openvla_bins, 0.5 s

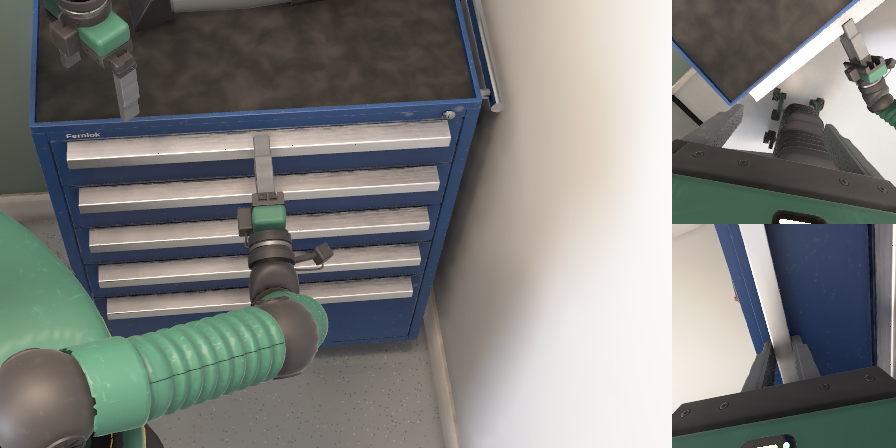R -113 -115 1708, -11 -93 36, -8 36 93, 24. L -312 -186 1476, -6 52 85, 71 62 -33, 110. Camera 1501, 6 -52 -85

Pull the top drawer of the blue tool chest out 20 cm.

129 140 119 128 128 128 1 127 127 129 128 128 128 255
